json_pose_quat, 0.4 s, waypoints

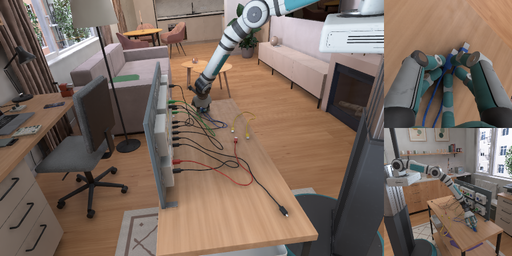R 754 -116 823, 34 -51 -79, -92 -34 -18, 25, tips 0 -21 146, 19 -6 147, 12 17 146, -12 16 147, -19 -6 147. Base. Camera 146 1029 1410, 45 -75 -48, -88 -47 -9
{"arm": {"position": [0.754, -0.116, 0.823], "rotation": [0.107, 0.759, -0.565, 0.307], "gripper": 0.025, "thumb": [0.000, -0.021, 0.146], "index": [0.019, -0.006, 0.147], "middle": [0.012, 0.017, 0.146], "ring": [-0.012, 0.016, 0.147], "little": [-0.019, -0.006, 0.147]}, "base": [0.000, 0.000, 0.000]}

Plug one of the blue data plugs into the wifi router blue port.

{"arm": {"position": [0.754, -0.118, 0.820], "rotation": [0.106, 0.759, -0.564, 0.307], "gripper": 0.023, "thumb": [0.000, -0.019, 0.146], "index": [0.017, -0.006, 0.147], "middle": [0.011, 0.016, 0.146], "ring": [-0.012, 0.015, 0.147], "little": [-0.018, -0.006, 0.147]}}
